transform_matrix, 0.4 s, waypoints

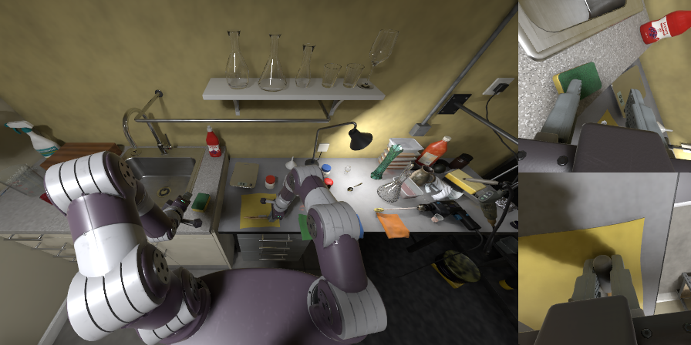R 469 -70 821, -1 26 -97, -100 -1 0, 17. L 417 311 1079, 82 12 -57, 52 -58 63, 51. Base. Head 0 48. Camera 22 1 1695, 67 0 -74, 0 -100 0
right matrix: 0.010 -1.000 -0.006 0.469 -0.967 -0.011 0.256 -0.070 -0.256 0.003 -0.967 0.821; gripper: 0.017
left matrix: 0.255 0.520 0.815 0.417 0.807 -0.579 0.118 0.311 0.533 0.628 -0.567 1.079; gripper: 0.051
base: 0.000 0.000 0.000
head: -0.002 0.838

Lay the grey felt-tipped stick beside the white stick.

right matrix: 0.010 -1.000 -0.004 0.469 -0.967 -0.011 0.255 -0.071 -0.255 0.001 -0.967 0.817; gripper: 0.012
